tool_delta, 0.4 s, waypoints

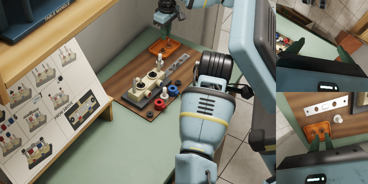R 106 1000 1315, 0 100 0, -63 0 -78, 19. L 169 809 670, 0 100 0, -26 0 -97, 110. Base. Camera 1110, 0 71 70, 100 1 0

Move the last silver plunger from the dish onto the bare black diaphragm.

R485453538501500500500 L500500500 B500500500
